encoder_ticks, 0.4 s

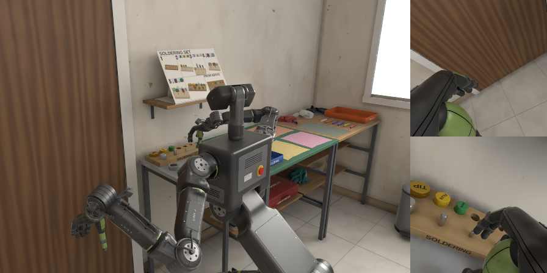R joints 112 68 -105 125 -125 66 -99, 494 -254 105, 23 13 -96, 96 -21 20, 55, tips 15 12 124, 24 82 125, 6 82 125, -10 40 66, -21 39 60. L joints -48 42 94 114 90 -98 -24, 156 569 65, 0 0 -100, -100 0 0, 96, tips 15 12 123, 21 -106 124, 4 -106 125, -13 -107 122, -28 -104 102. Torso joints 263. Base. Camera -716 1004 711, 63 -71 -31, -75 -67 0
3320,2821,854,3475,627,2799,924,55,15,12,124,24,82,125,6,82,125,-10,40,66,-21,39,60,1500,2523,3118,3343,3069,931,1770,96,15,12,123,21,-106,124,4,-106,125,-13,-107,122,-28,-104,102,263,0,0,2048

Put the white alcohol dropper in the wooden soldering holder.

3349,2949,878,3545,734,2814,819,55,14,12,125,24,82,125,6,82,125,-10,40,66,-21,39,60,1500,2523,3118,3344,3068,931,1770,96,15,12,123,21,-106,124,4,-106,125,-13,-107,122,-28,-104,102,263,0,0,2048
